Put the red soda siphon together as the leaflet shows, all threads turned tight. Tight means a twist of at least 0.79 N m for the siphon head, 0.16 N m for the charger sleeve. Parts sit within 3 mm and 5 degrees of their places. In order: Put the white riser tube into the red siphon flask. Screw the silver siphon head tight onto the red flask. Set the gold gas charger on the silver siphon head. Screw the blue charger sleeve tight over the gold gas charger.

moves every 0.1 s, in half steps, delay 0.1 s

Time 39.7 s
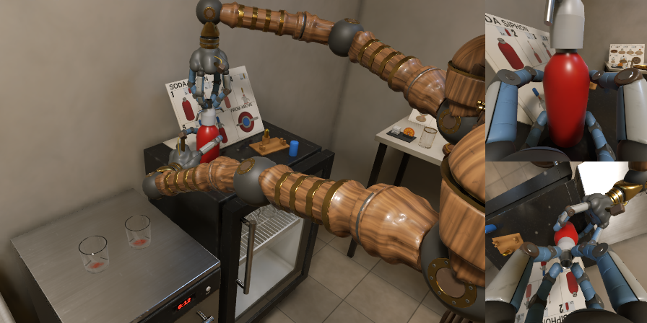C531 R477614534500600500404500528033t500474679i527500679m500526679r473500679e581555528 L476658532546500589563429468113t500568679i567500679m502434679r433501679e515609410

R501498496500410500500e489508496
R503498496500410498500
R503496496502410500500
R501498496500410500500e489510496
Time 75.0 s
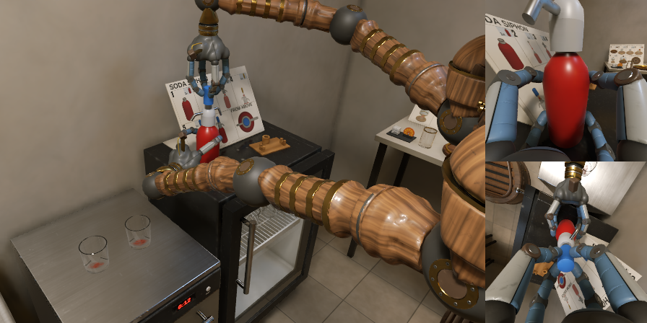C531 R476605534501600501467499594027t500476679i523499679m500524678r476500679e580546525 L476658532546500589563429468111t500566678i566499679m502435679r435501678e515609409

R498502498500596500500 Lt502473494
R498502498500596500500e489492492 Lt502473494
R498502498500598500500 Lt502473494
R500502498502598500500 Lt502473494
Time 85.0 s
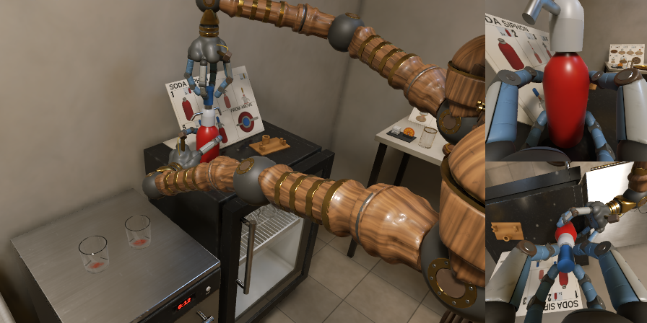C531 R476606534500600500400500509043t500469679i531500679m500532679r469500679e580551526 L476658532546500589563429468111t500566678i566499679m502435679r435501678e515609410

R503498496502410500500 Lt502473494
R503496496500410498500 Lt502473494
R500498498500410498500e485512495 Lt502473494
R498500498500410500500 Lt502473494
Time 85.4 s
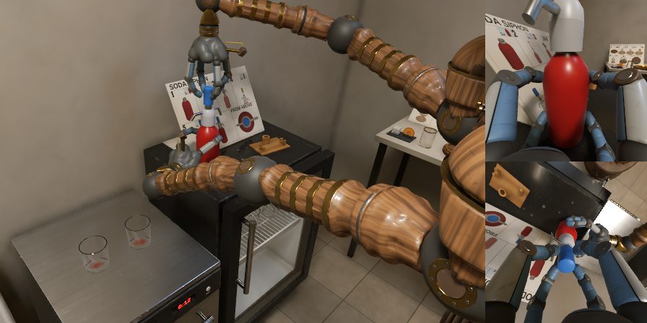C531 R477606534500600500413500451043t500469679i531500679m500532679r469500679e580553527 L476658532546500589563429468111t500566678i566499679m502435679r435501678e515609410

R501498496500408500500e490510496 Lt502473494
R503498496500408500500 Lt502473494
R503496496502410500500e490506496 Lt502473494
R501498496502410500500 Lt502473494
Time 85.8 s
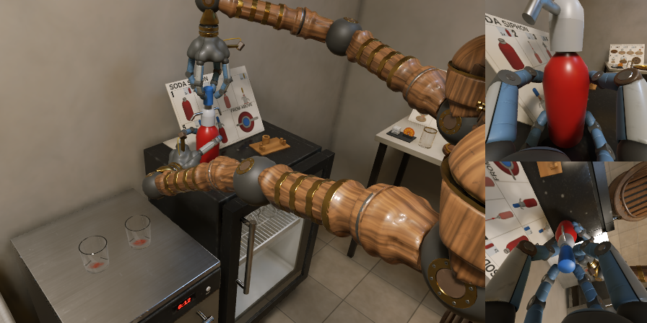C531 R476606534500600500472500404043t500469679i531500679m500532679r469500679e579554527 L476658532546500589563429468111t500566678i566499679m502435679r435501678e515609410

R500498498500410500500e489508496 Lt502473494
R500498498500410500500 Lt502473494
R501498496500410500500e490506496 Lt502473494
R501498496500410500500t500503500i496500500m500497500r503500500 Lt502473494
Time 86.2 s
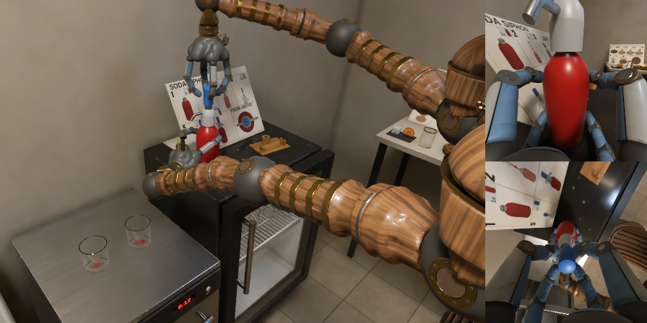C531 R476606534500600500532500405043t500469679i531500679m500532679r469500679e579555527 L476658532546500589563429468111t500566678i566499679m502435679r435501678e515609410

R501498496500410500500t500505500i494500500m500495500r504500500e489508496 Lt502473494
R501500496500414500500t500505500r505500500 Lt502473494
R501498496500426500500t500505500i494500500m500495500r505500500e491502494 Lt502473494
R501496496500444500500t500505500i494500500m500495500r505500500 Lt502473494
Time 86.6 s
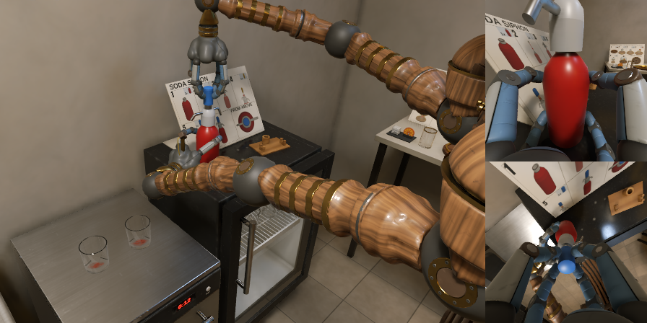C531 R476606534500600500584500446034t500474679i527500679m500528679r472500679e579556527 L476658532546500589563429468111t500566678i566499679m502435679r435501678e515609409

R500496498500470500500t500505500i499500499m501500500r505500500 Lt502473494
Rt500502499i496500498m501496498r503500499 Lt502473494
Rt500504497i491499495m501491495r507500496 Lt502473494
Rt500506496i487499494m501487494r511500494 Lt502473494
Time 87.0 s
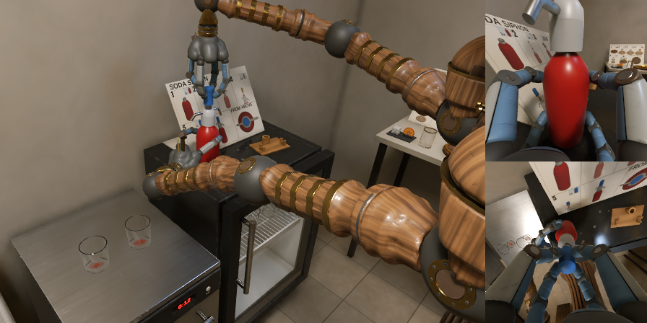C531 R476606534501600500595499470030t500477679i525500679m499527679r475500680e578556526 L476658532546500589563429468111t500566678i566500679m502435679r435501678e515609410

R502496498502506502500t500504497i490500495m501489495r508500495 Lt502473494
R503496496502526502500t500504498i491500496r508501496 Lt502473494
R501496496500548500500r509501496 Lt502473494
R500496498500568500500t500506497i490501495m500489495r510501495e491496494 Lt502473494
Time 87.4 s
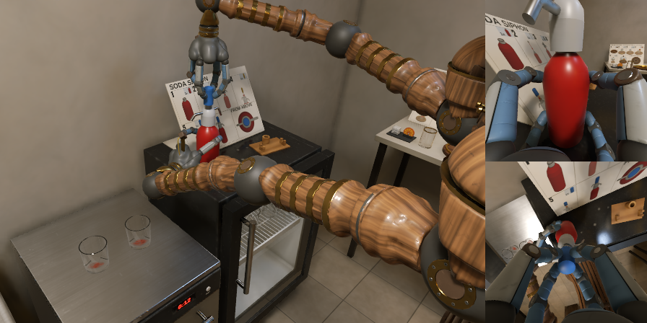C531 R476606534500600500592500462029t500477678i524500679m500526679r475500678e579556527 L476658532546500589563429468111t500566678i566500679m502435679r435501678e515609410

R500496498500582500500i488501495m500488495r511501495 Lt502473494
R503496496500586500500t500507497i488501494m499487494r512500494 Lt502473494
R503496496500588500500e492498497 Lt502473494
R501496496500588500500 Lt502473494
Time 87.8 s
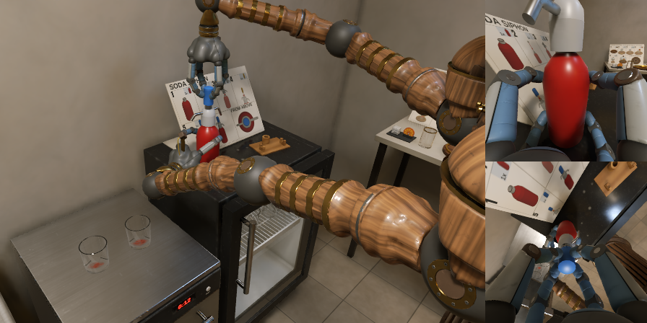C531 R476606534500600500550500413028t500478678i524500679m500526679r476500678e579556527 L476658532546500589563429468111t500566678i566500679m502435679r435501678e515609410

R501496494500588500500i488502494 Lt502473494
R501496494500588500500e493498495 Lt502473494
R501496496500588500500 Lt502473494
R501496496500588500500e493496495 Lt502473494
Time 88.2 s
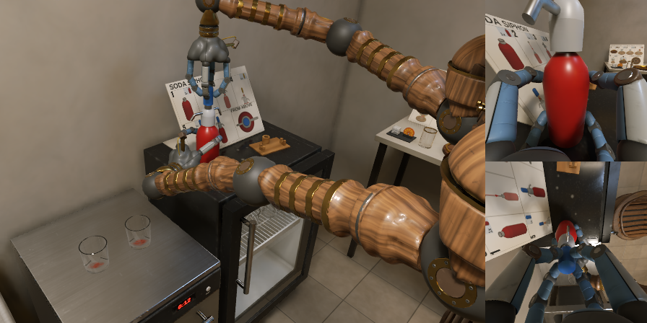C531 R477606534500600500493500400028t500478678i524500679m499526679r476500678e579554527 L476658532546500589563429467111t500566678i566499679m502435679r435501678e515609410

R501496496502588500500 Lt502473494
R501496496502588500500 Lt502473494
R501496496500588500500e493498495 Lt502473494
R501498496500588500500 Lt502473494
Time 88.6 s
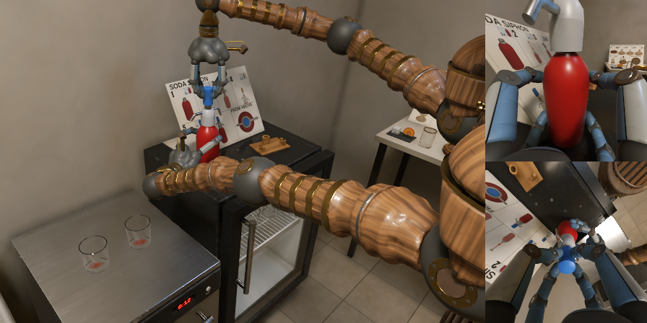C531 R477606534500600500427500432028t500478678i524500679m499526679r476500678e580553527 L476658532546500589562429467111t500566678i566499679m502435679r435501678e515609410

R501498496500588500500e493496495 Lt502473494
R501496496500586502500r511502494 Lt502473494
R500496498500586502500e492498497 Lt502473494
R501498496500588500500 Lt502473494
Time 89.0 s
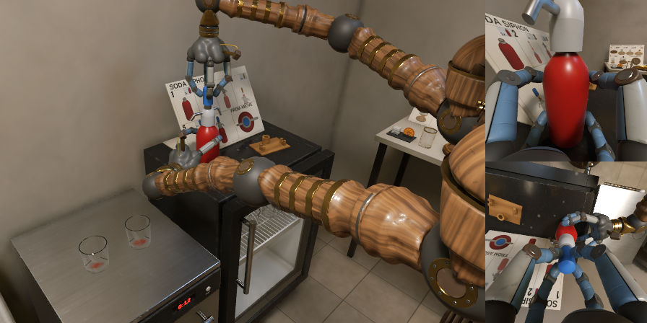C531 R477606534500600500400500491028t500478678i523500679m499526679r476500678e580552526 L476658532546500589562429468111t500566678i566499679m502435679r435501678e515609409

R501498496500588500500e489494494 Lt502473494
R498496498500588500500 Lt502473494
R498496498502588500500 Lt502473494
R500498498502588500500e493496495 Lt502473494
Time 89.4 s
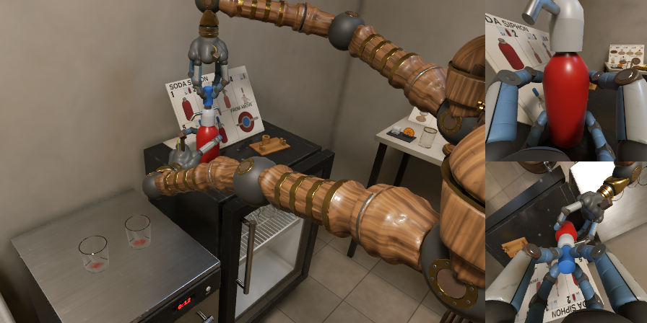C531 R476606534501600500417501555028t500478679i523500679m499526679r475500678e580550526 L476658532546500589562429468111t500566678i566499679m502435679r435501678e515609410

R500498498500584502500t500505497i492501496m500491496r508501496 Lt502473494
R500496498500572502500t500501499i498500499m500497499r503500499 Lt502473494
R500496498500554500500t500499500i501500500m500501500r499500500e491498494 Lt502473494
R500498498500528500500t500499500i501500500m500502500r499500500 Lt502473494
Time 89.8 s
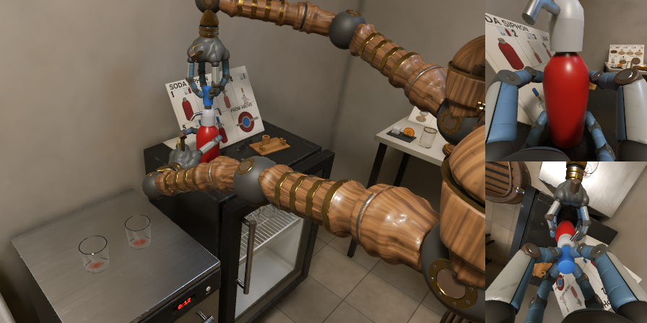C531 R476606534500600500461500592030t500476679i524499679m499526679r475499679e580549526 L476658532546500589562429468111t500566678i566499679m502435679r435501678e515609410

R501498496500502500500t500499500i502501500m500502500r498501500 Lt502473494
R501498496502476500500t500498500i503501500m500503500 Lt502473494
R500498498502454500500t500494500i506500500m500505500r495501500 Lt502473494
R502498498500434500500t500493500i505500500m501503500r494500500e490510498 Lt502473494
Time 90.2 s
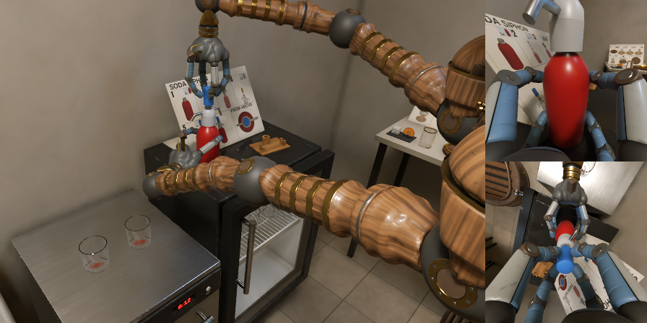C531 R476606534500600501456500590035t500474679i527500679m499529679r472500679e580548526 L476658532546500589563429468111t500566678i566500679m502435679r435501678e515609410

R503498496500418500500t500496500r496500500 Lt502473494
R503498496500412500500r499500500e490512498 Lt502473494
R503500496500412500500r501500500 Lt502473494
R500498498500414500500e490508496 Lt502473494
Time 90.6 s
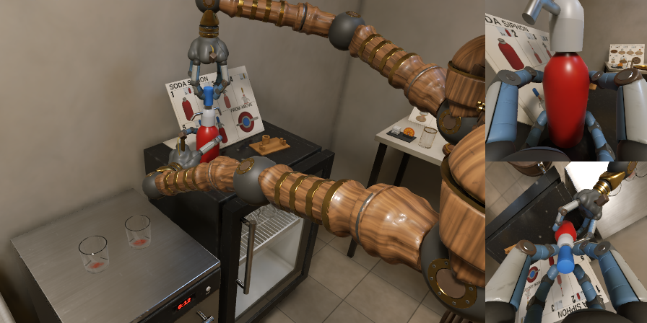C531 R476606534500600500412500548043t500468679i531500679m500531679r468500679e580550526 L476658532546500589563429468111t500566678i566499679m502435679r435501678e515609410

R501498496500412500500 Lt502473494
R501496496500412500500 Lt502473494
R503498496500412498500e487512496 Lt502473494
R502498498502412498500 Lt502473494
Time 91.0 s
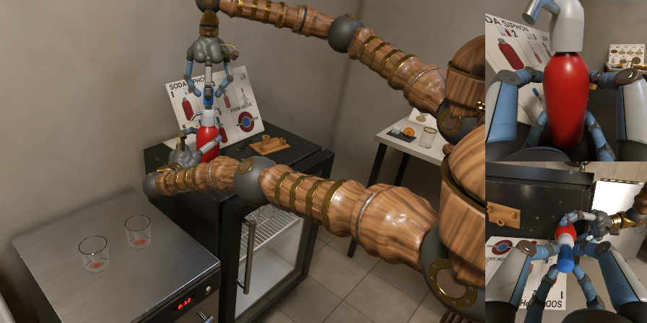C531 R476606534500600500400500492043t500468679i531500679m500531679r468500679e580552527 L476658532546500589563429468111t500566678i566499679m502435679r435501678e515609410

R501498496502414500500 Lt502473494
R501498496500414500500e490510496 Lt502473494
R500498498500412500500 Lt502473494
R500496498500412500500e489508496 Lt502473494
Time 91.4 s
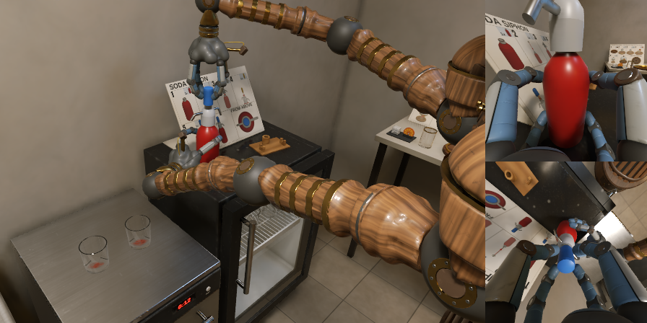C531 R476606534500600500432500426043t500468679i531500679m500531679r468500679e580553527 L476658532546500589563429468111t500566678i566499679m502435679r435501678e515609410

R501498496500412500500 Lt502473494
R501498496500412500500e489508496 Lt502473494
R503500496500412500500 Lt502473494
R503498496502414500500e492506497 Lt502473494
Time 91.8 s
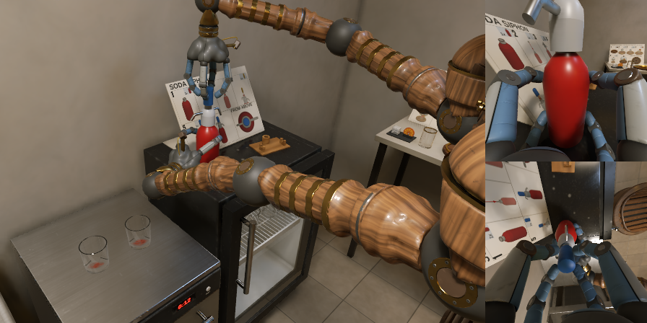C531 R476606534500600500493500400043t500468679i531500679m500531679r468500679e579554527 L476658532546500589563429468111t500566678i566499679m502435679r435501678e515609409

R501498496502414500500 Lt502473494
R501496496500412500500e487508496 Lt502473494
R500498498500412500500t500504500i496500500m500497500r503500500 Lt502473494
R500498498500412500500t500505500i495500500m500495500r505500500e489508496 Lt502473494
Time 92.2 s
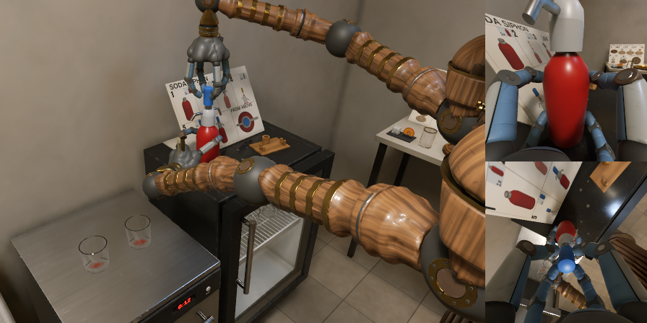C531 R476606534500600500556500417042t500469679i531500679m500531679r469500679e579555527 L476658532546500589563429468111t500566678i566499679m502435679r435501678e515609410

R501498496500416500500t500505500i494500500m500495500r505500500 Lt502473494
R501496496500430500500t500505500i494500500m500495500r505500500e491500494 Lt502473494
R501498496500446500500t500505500i494500500m500494500r505500500 Lt502473494
R500498498500472500500t500505500i499500500m500499500r505500500 Lt502473494
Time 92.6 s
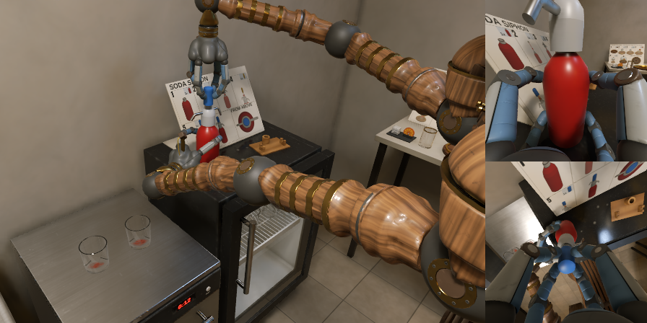C531 R476606534501600500592499462031t500475679i525500680m499526680r474500679e579556527 L476658532546500589563429468111t500566678i566500679m502435679r435501678e515609410

R500500498500492500500t500502499i496499498m501496498r502500499 Lt502473494
Rt500504497i491499495m501491495r506500496 Lt502473494
Rt500506496i487499493m501486493r511500494 Lt502473494
R501498496500506502500t500508496i485499493m501485493r512500494 Lt502473494
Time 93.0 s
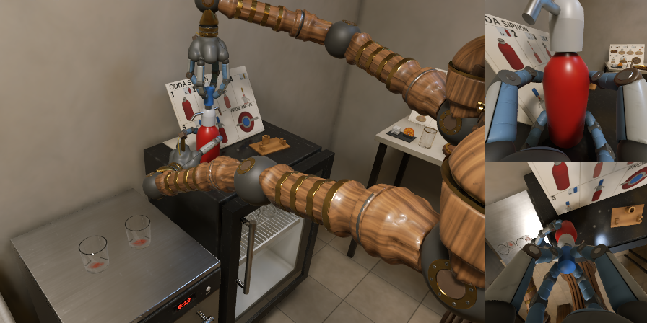C531 R476606534501600500595499469029t500477679i524501679m499526679r475500679e578556527 L476658532546500589563429468111t500566678i566499679m502435679r435501678e515609410

R501496496502524502500 Lt502473494
R501496496502548500500t500506497i488500495m501488495r510500496 Lt502473494
R501496496500570500500i490501495m500490495r508499496e490500496 Lt502473494
R501498496500582500500i488501495m499488495r509499496 Lt502473494
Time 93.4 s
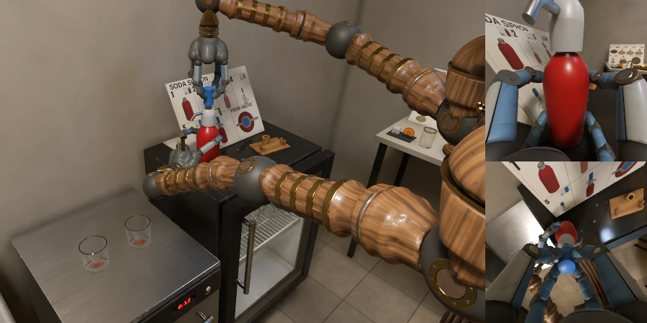C531 R476606534500600500584500446028t500477679i524500679m500525679r476501679e579556527 L476658532546500589563429468111t500566678i566499679m502435679r435501678e515609410

R501498496500588500500t500507497i486501494m499487494r510499495e493496495 Lt502473494
R501496496500588500500t500508496i486501493r511499494 Lt502473494
R502498498500588500500e493496495 Lt502473494
R501498496500590500500r511499495 Lt502473494
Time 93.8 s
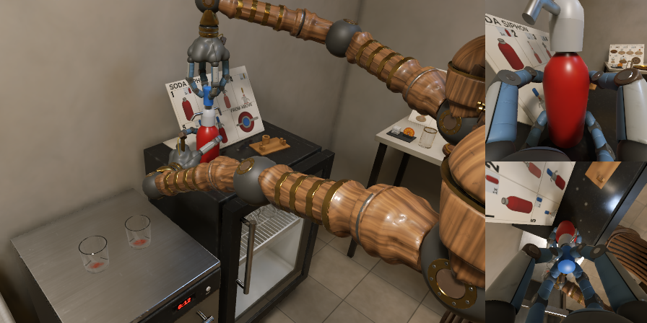C531 R476606534500600500533500406028t500477679i524500680m500525679r476500678e579555527 L476658532546500589563429468111t500566678i566499679m502435679r435501678e515609410

R501498496500590500500i486502493 Lt502473494
R501498496500588502500e492502499 Lt502473494
R501498496500588502500 Lt502473494
R501498496500590500500e495494495 Lt502473494
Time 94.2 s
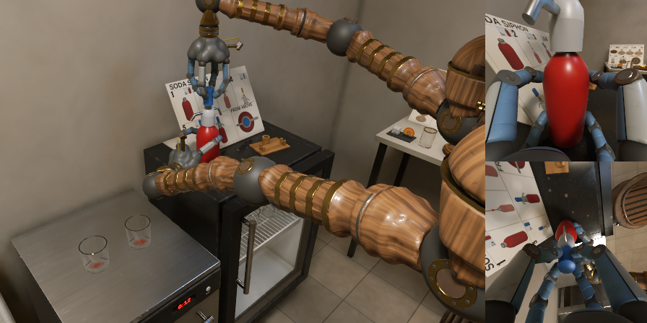C531 R477606534500600500467500406028t500477679i524500679m500525679r476500679e579554527 L476658532546500589562429468111t500566678i566499679m502435679r435501678e515609410

R501498496500590500500 Lt502473494
R501498496500588500500 Lt502473494
R501498496500588500500e490500496 Lt502473494
R501498496500590500500 Lt502473494
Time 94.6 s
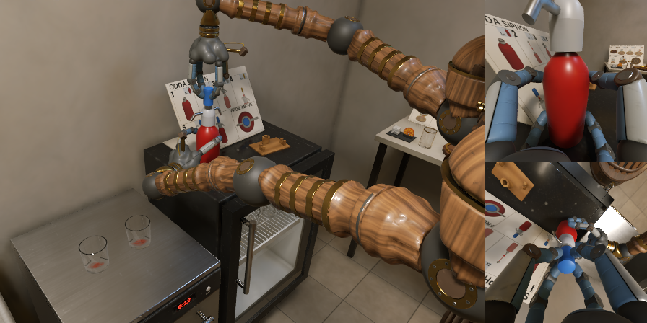C531 R477607534500600500415500447028t500477679i524500679m500525679r476500679e580553527 L476658532546500589562429467111t500566678i566499679m502435679r435501678e515609410

R499498496500590500500e489496494 Lt502473494
R501498496500588500500 Lt502473494
R501498496500588500500e493496495 Lt502473494
R501498496500590500500 Lt502473494
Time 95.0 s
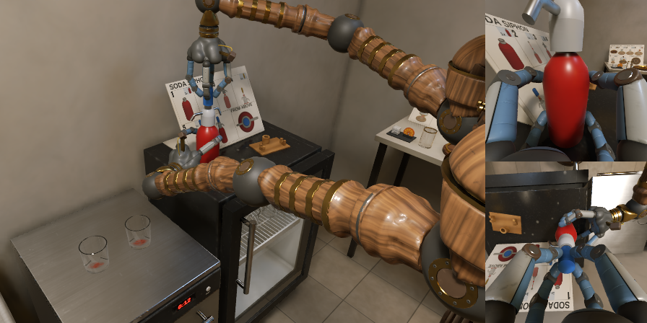C531 R477607533500600500401500512028t500477679i524500679m500525679r476500679e580552526 L476658532546500589562429468111t500566678i566500679m502435679r435501678e515609409

R500498498500590500500e491496494 Lt502473494
R498498498500588500500 Lt502473494
R499498496502588500500 Lt502473494
R499498496502590500500e493494495 Lt502473494
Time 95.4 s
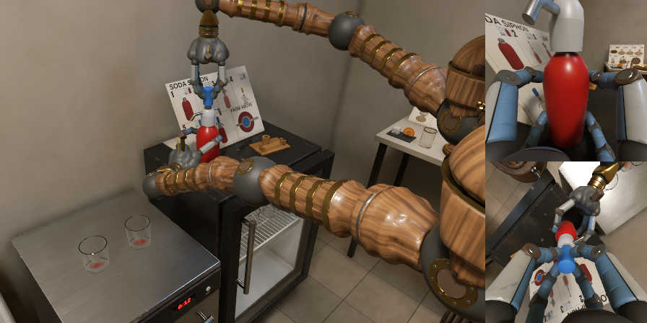C531 R476607534501600500430501572028t500477679i524500679m499525679r476500679e580550526 L476658532546500589562429468111t500566678i566499679m502435679r435501678e515609410

R500498498500590502500 Lt502473494
R500498498500588502500e495492495 Lt502473494
R500498498500588500500 Lt502473494
R500498498500584500500i487503493m498487494r512498494 Lt502473494
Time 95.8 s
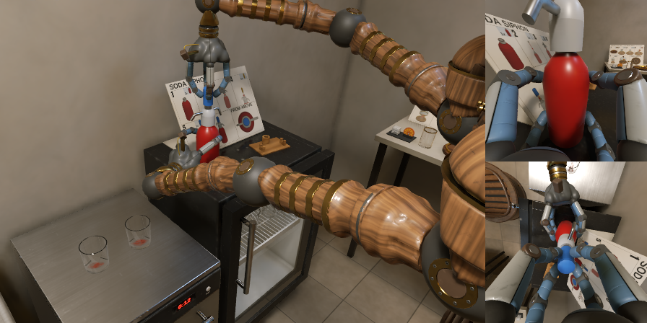C531 R476607534500600500491500600028t500477679i523499679m500525679r476501679e580548526 L476658532546500589562429468111t500566678i566499679m502435679r435501678e515609409

R500498498500562500500i487505494 Lt502473494
R500498498500540500500 Lt502473494
R500498498502536500500i487508494m495488494r512494494e493496495 Lt502473494
R500498498502542502500 Lt502473494
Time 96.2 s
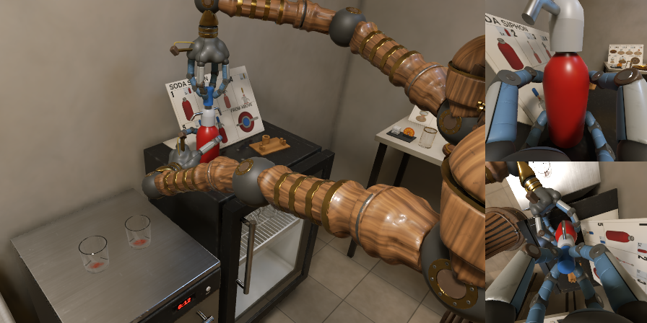C531 R476607534501600500533500595027t500477678i523498679m502524679r476503679e580547525 L476658532547500589562429467111t500566678i566499679m502435679r435501678e514609409

R500498498500546502500i488509494m494488494r512493494 Lt502473494
R500498498500544500500 Lt502473494
R500498498500538500500m491488494r513489493e489496494 Lt502473494
R501498496500528500500 Lt502473494
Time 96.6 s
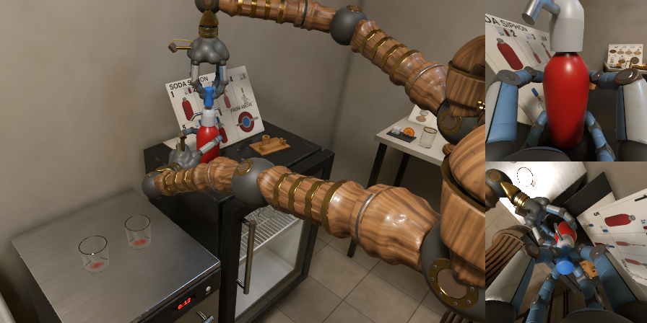C531 R476607534500600500560500580027t500476679i521502678m503523678r474505679e580546525 L476658532547500588562429467111t500566678i566499679m502435679r435501678e514610409

R501498496500516500500i491502496m491490496 Lt502473494
Lt502473494
Lt502473494
Lt502473494
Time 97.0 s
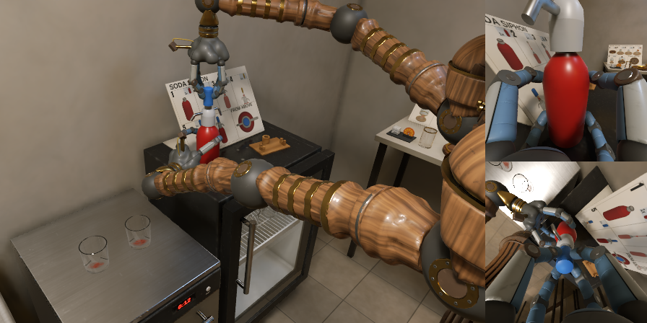C531 R476607534500600500568500574027t500475679i522502679m498523679r475505678e580545525 L476658532547500588562429467111t500566678i566499679m502435679r435501678e514610408

Rt500507497i494502497m497494497r509493496 Lt501481496i467509491m489532491r529490493
Rt500502499i498500499m499498499r503498499 Lt500494499i491504499m496509499r508496499
Rt500499500i501500500m500501500r499500500 Lt500501500i501500500m500499500r499500500
Rt500499500i501500500m500501500r498499500 Lt500501500m500498500r499499500
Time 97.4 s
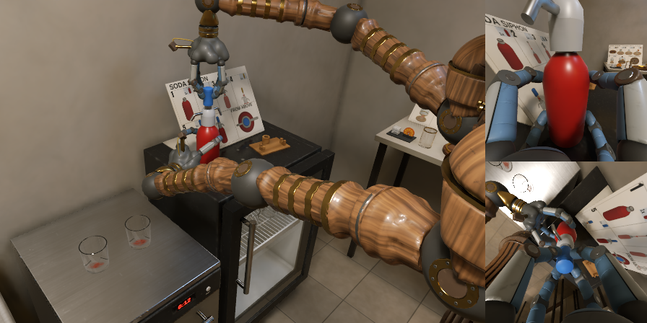C531 R476607534500600500568500574029t500475679i522502679m498523679r475506679e580545525 L476658532547500588562429467112t500567678i567499679m503435679r435503678e514610409

Rt500498500i502500500m500502500r498499500 Lt500501500i501500500m499498500r498498500
Rt500498500i502500500m500502500r498499500 Lt500501500i501501500m498497500r498498500
Rt500494500i508500500m501507500r494498500 Lt500505500i505501500m498493500r493497500
Ri509499500m501509499r493496500 Lt500512501i512501500m497486500r486497501
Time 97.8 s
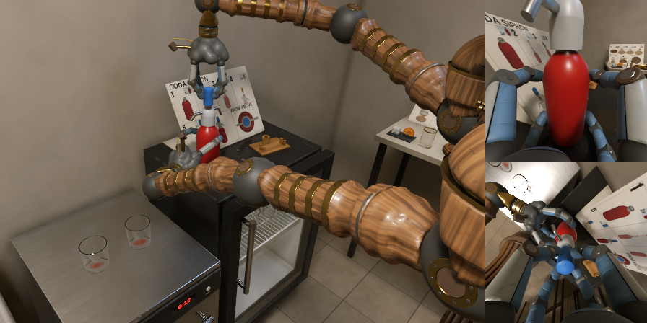C531 R476607534500600500568500573034t500472680i525502679m498526679r472506679e580545525 L476659532546500589563429468118t500570678i569499679m502432679r432502678e515609409

Rt500496499m502508499r495496500 Lt500517500i516501500m498483500r481498500
Ri504498500m501504500r499497500 Lt500511500i512500500m499488500r488499500
Ri501499500m501500500r501498500 Lt500504500i505500500r495500500
Lm500499500
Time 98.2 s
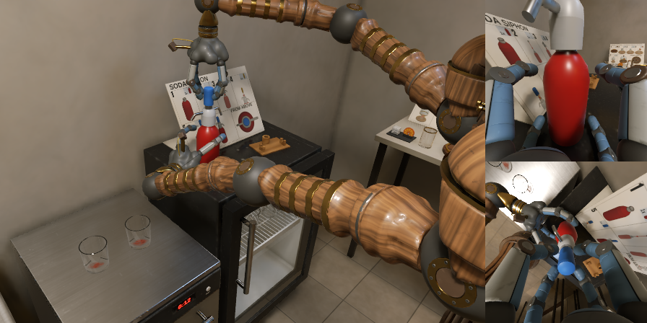C531 R476607534500600500568500573047t500467679i532501679m500534678r466502679e580544525 L476659532546500589563429468149t500585679i584500679m500416679r416500679e515609410

hold
Rr500499500
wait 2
R503494496
R501488496
R503476496
R505456497 L502494490
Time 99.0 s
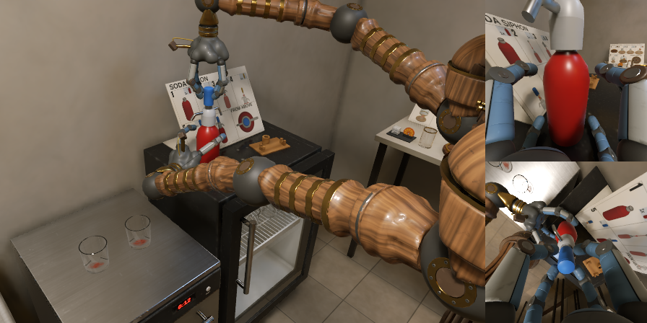C531 R476606534500600500568500573046t500467679i533500679m500533678r467500679e580544525 L476659532546500589563429468150t500585679i585500679m500415679r415500679e515609410

R512438498 L499494484
R528426503e508466491 L493496472
R541422509 L487496459
R551432513 L477496441
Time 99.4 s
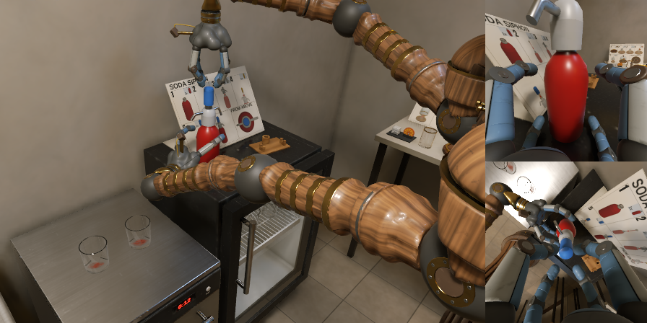C531 R479594534500600500568500573046t500467679i533500679m500533678r467500679e582538524 L475659530546500589563429468150t500585679i585500679m500415679r415500679e516608411

R553452513 L471496430
R541474511 L466498425
R525488506 L465498431e473500481
R512496500 L473498447e471502481
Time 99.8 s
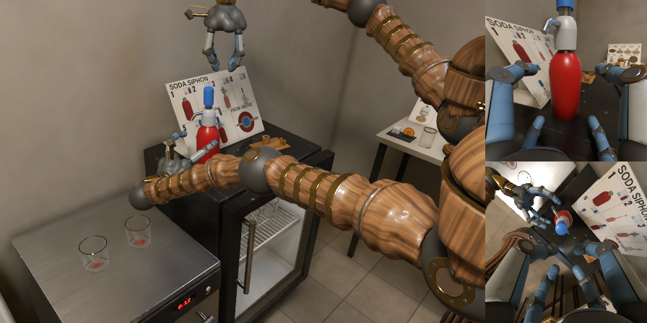C531 R488583538500600500568500573046t500467679i533500679m500533678r467500679e591533525 L469658518545500589563429468150t500585679i585500679m500415679r415500679e517604413

L484498465
L495498483
hold
hold
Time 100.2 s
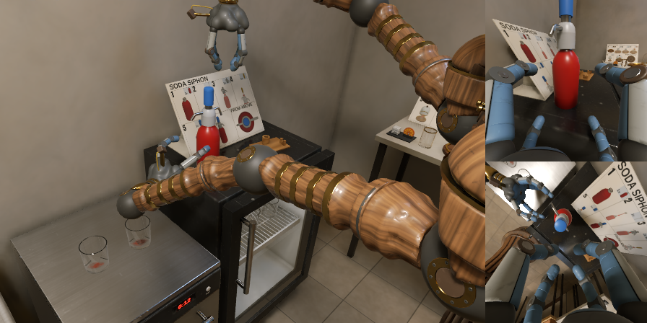C531 R490583538500600500568500573046t500467679i533500679m500533678r467500679e593532526 L464658509546500589563429468150t500585679i585500679m500415679r415500679e515603412

hold
hold
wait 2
L500498498
hold
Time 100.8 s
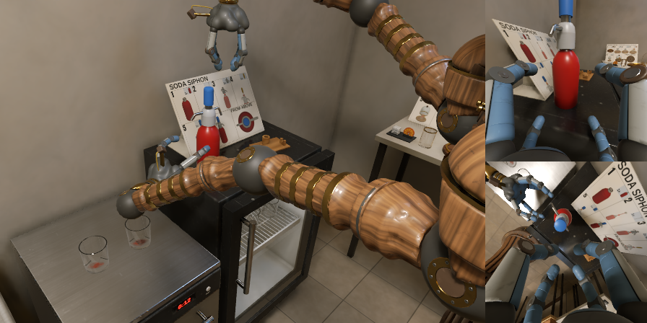C531 R490583538500600500568500573046t500467679i533500679m500533678r467500679e593532526 L464658509546500589563429468150t500585679i585500679m500415679r415500679e515603412

hold
L503498496
hold
hold
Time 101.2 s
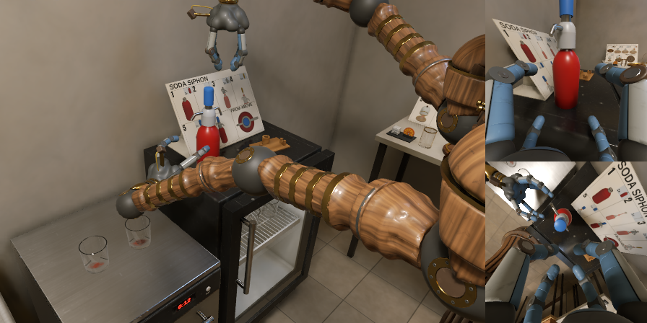C531 R490583538500600500568500573046t500467679i533500679m500533678r467500679e593532526 L464659509546500589563429468150t500585679i585500679m500415679r415500679e514603411

hold
hold
hold
hold
